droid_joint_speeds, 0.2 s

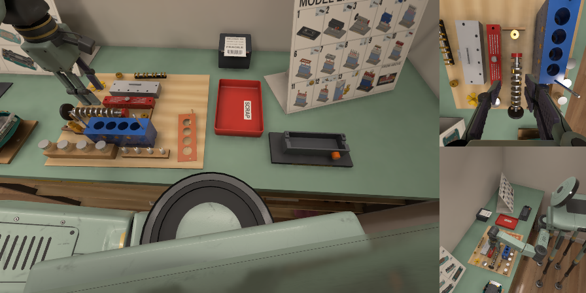R joints -87 106 73 98 71 103 84, 622 278 112, 0 -1 -100, -99 17 0, 46. Torso joints 558. Base. Head -8 61. Camera 221 -9 449, 48 -7 -88, -15 -99 0

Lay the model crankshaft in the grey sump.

[-0.08, -0.06, 0.05, -0.22, 0.12, 0.03, 0.33, 0.61, 0.000, 0.000, 0.000, 0.00, 0.00, 0.00]
